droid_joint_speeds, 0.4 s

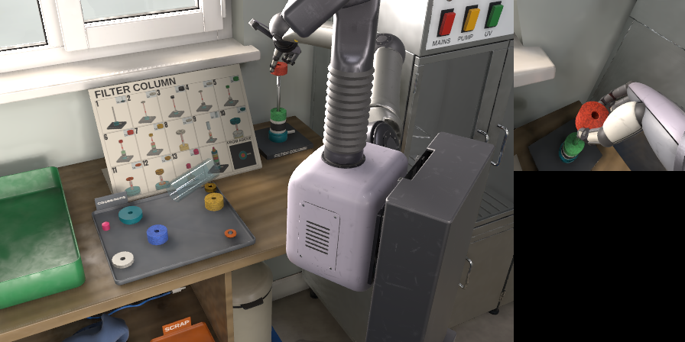R joints 152 66 22 75 72 69 -72, 516 -570 253, 42 -5 -91, -11 -99 0, 27, tips 14 12 105, 12 66 105, 5 38 52, -8 36 47. Torso joints 774. Base. Camera -243 683 811, 47 -71 -53, -83 -55 -1

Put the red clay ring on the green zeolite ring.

[-0.07, 0.04, -0.03, 0.04, -0.05, -0.08, 0.08, 0.84, -0.002, -0.003, 0.000, 0.000, 0.000, 0.000, 0.000, 0.000, 0.000, 0.000, 0.000, 0.000, 0.000, 0.000, 0.000, 0.000]
